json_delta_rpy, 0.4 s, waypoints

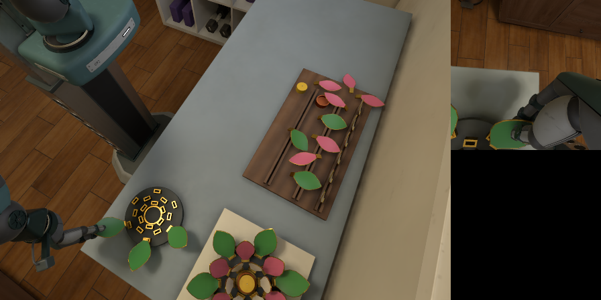R 369 -401 105, 39 46 -80, -52 -61 -60, 0, tips 15 38 125, 22 52 126, 4 54 125. Base. Camera 701 -266 710, -21 32 -92, 89 46 -4

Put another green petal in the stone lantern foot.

{"arm": {"position": {"x": 1.1, "y": 0.2, "z": -3.8}, "thumb": {"thumb_x": 1.3, "thumb_y": 9.2, "thumb_z": -3.2}, "index": {"index_x": -0.8, "index_y": -5.5, "index_z": -1.7}, "middle": {"middle_x": 0.2, "middle_y": -2.5, "middle_z": -1.0}}, "base": {"forward": 0.2, "left": 0.0, "turn_left": 0.0}}
